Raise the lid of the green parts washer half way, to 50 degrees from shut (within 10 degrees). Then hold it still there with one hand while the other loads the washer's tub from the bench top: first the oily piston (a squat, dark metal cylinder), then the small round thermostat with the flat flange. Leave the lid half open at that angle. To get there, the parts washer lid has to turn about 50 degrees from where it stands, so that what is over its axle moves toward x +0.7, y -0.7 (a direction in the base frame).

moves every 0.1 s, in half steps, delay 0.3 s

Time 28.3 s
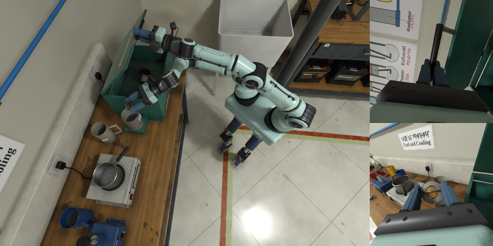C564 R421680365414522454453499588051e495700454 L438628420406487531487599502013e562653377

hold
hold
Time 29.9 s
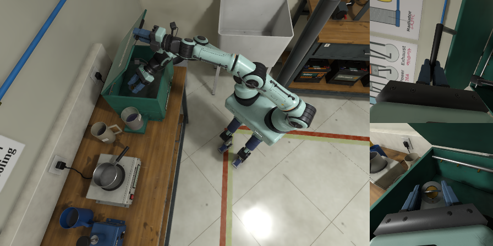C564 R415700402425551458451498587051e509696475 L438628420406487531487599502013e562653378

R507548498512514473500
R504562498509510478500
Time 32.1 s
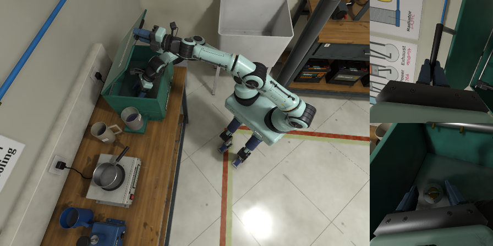C564 R416713402436572475463499593068e504691469 L438628420406487531487599502013e562653378

R527412544484502534500
R548410554487496532500
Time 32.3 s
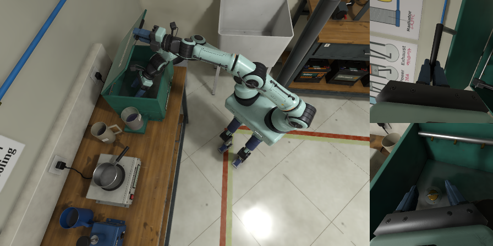C564 R415708403431567474465500594068e505691470 L438628420406487531487599502013e562653378

R571416561490488529500e580520575
R588428564492482526500
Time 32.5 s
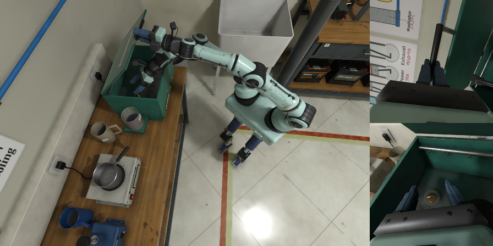C564 R416701406424559473467500594068e508690474 L438628420406487531487599502013e562654378

R604448565495476523500
R615464564495474520500
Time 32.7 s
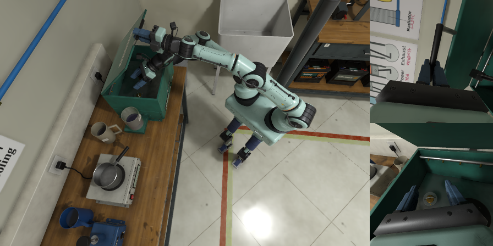C564 R419694409419551471467501594068e513691479 L438628420406487531487599502013e562654379

R624468558495474517500
R628464554495476511500e613544552
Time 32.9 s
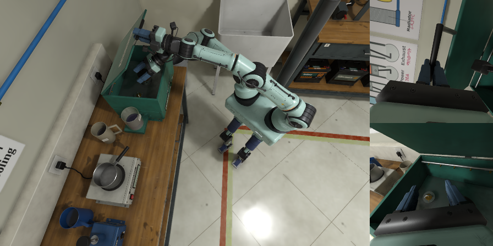C564 R425687414417544466463501593068e520692485 L438628420406487531487599502013e562654378

R622456546496482507500e599530538
R609452539497486503500
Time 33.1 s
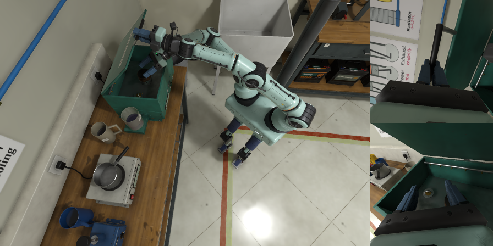C564 R434684420417538460457500590068e529696491 L438628420406487531487599502013e562654378

R583458528497490500500
R550474517
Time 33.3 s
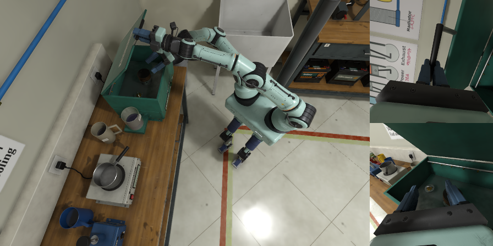C564 R443681424418534454451499587068e538699496 L438628420406487531487599502013e562654378

hold
hold
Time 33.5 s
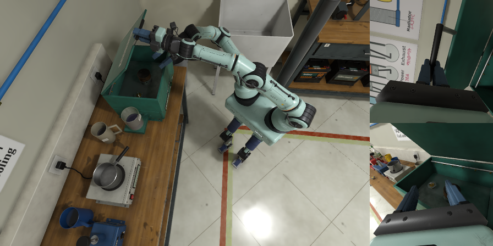C564 R451679427419533451448499586068e545701498 L438628420406487531487599502013e562653378

hold
hold
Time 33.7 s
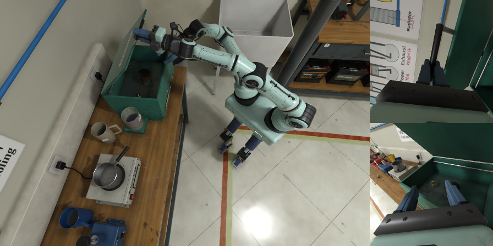C564 R458675430420532449446500584068e549701499 L438628420406487531487599502013e562653378

R500500500500500500526 L497498500499500501540
L497498500499500501540
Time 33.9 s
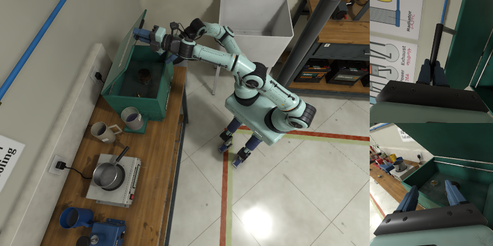C564 R459674430421532448445500584068e550701499 L438628420406487531487599502013e562653378

L499500501500500500533
hold
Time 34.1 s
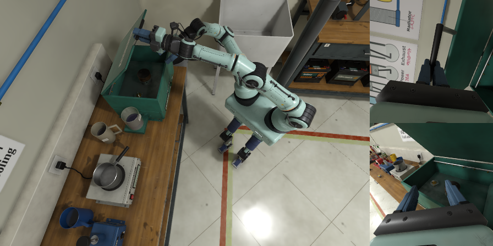C564 R459674430421532448445500584071e550701499 L438628420406487531487599502016e562653378

hold
R497502500 L494510503
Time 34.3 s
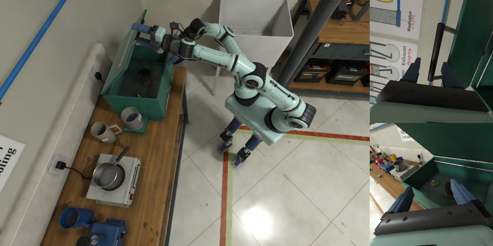C564 R459674430421532448445500584094e550701499 L438627419406486531486599501053e562654378

hold
hold
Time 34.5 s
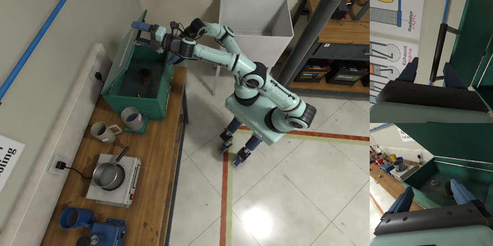C564 R459674430421532448445500584094e550701499 L438626419406486530486599501063e562654378

hold
hold
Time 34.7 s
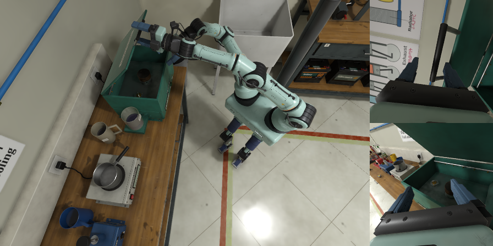C564 R459674430421532448445500584094e550701499 L438626419406486530486599501063e562654378

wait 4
L505514494e512476481
L527518489e531444455
L549520483e550416432
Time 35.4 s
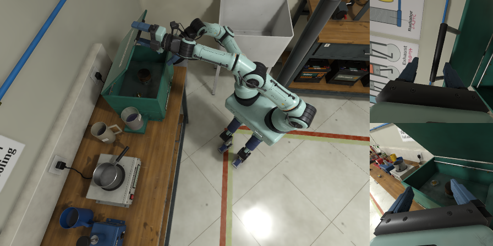C564 R459674430421532448445500584094e550701499 L438626419406486530486599501063e562654379

L580524473
L605522470
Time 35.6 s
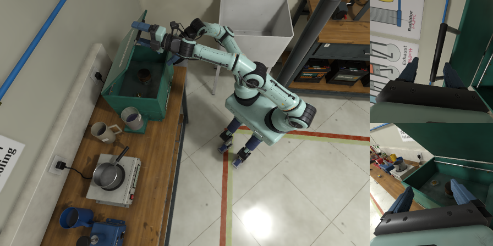C564 R459674430421532448445500584094e550701499 L438626419406486530486599501063e562654378

L617514478
L607516480
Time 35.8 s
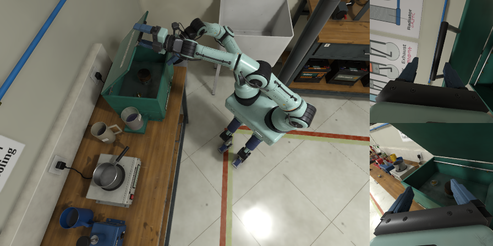C564 R459674430421532448445500584094e550701499 L441629417405487528487599502064e564649375

L576514486
L541508489
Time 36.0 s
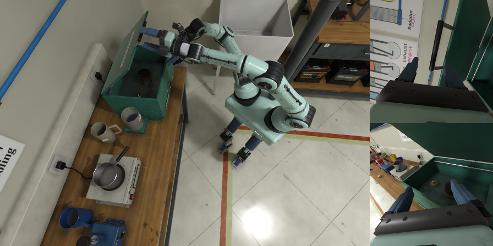C564 R459674429421532448445500584094e549701499 L449630414405486530486599502064e571640367

hold
hold
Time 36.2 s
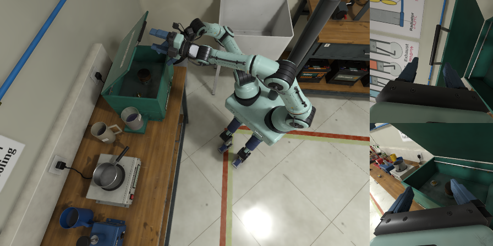C564 R459674430421532448445500584094e550701499 L458631413406486530486599502064e577634361

L501502501
hold
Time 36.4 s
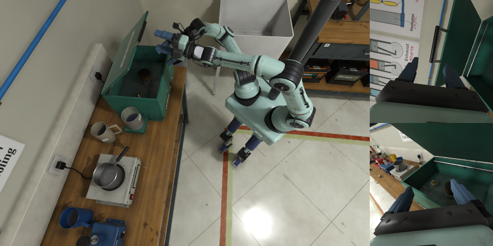C564 R459674430421532448445500584094e550701499 L461632412406486530486599502064e581631358

hold
hold
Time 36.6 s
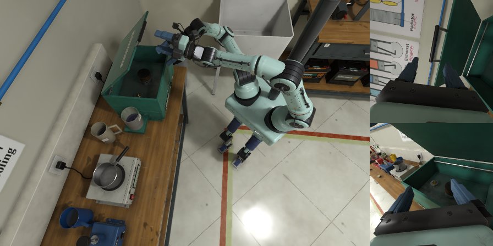C564 R459674430421532448445500584094e550701499 L461632412406487530486599502064e581631358

hold
hold
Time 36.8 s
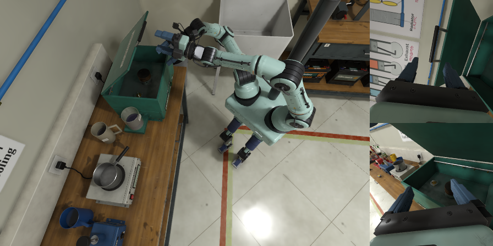C564 R459674430421532448445500584094e550701499 L461632412406487530486599502064e581631358

hold
hold
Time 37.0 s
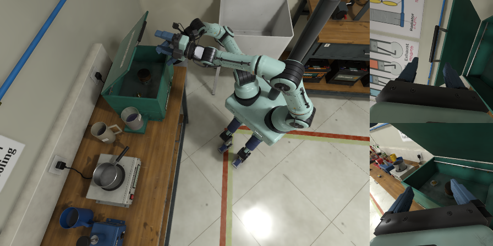C564 R459674430421532448445500584094e550701499 L461632412406487530486599502064e581631358

hold
hold
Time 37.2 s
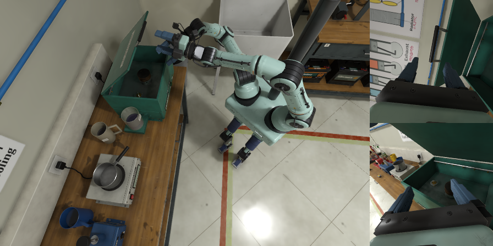C564 R459674430421532448445500584094e550701499 L461632412406487530486599502064e581631358

hold
hold
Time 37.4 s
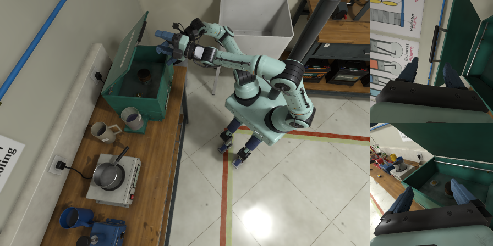C564 R459674430421532448445500584094e550701499 L461632412406487530486599502064e581631358

done
